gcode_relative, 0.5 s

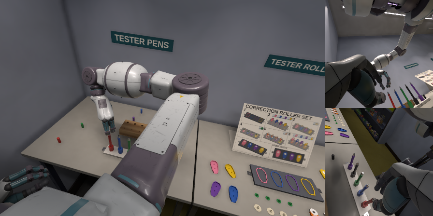R 576 40 1033, 8 7 -99, -81 -58 -11, 25, tips 21 35 154, 34 81 155, 9 81 155. L 293 177 966, 78 -57 -26, -21 15 -96, 30, tips 22 -33 154, 30 -83 155, 6 -84 154. Base. Camera 74 -304 1598, 79 13 -60, 23 -97 8

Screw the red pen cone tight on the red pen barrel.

T1 G91 G1 X-0.5 Y2.0 Z-42.0 A0.3 B0.3 C6.5 S25.3
T2 G91 G1 X0.0 Y0.0 Z0.0 A0.0 B0.0 C0.0 S29.8
